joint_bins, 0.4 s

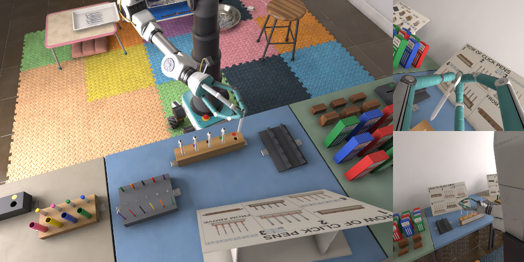R joints -31 8 -11 114 -41 10 131, 477 -121 960, 94 34 -2, 34 -94 1, 5, tips 0 -13 199, 5 5 198, -5 5 199. Torso joints 447. Camera 827 -406 1556, -50 20 -84, 43 90 -4

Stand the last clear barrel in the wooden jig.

128 127 130 123 131 133 124 0 128 128 128 128 128 128 128 128 128 128
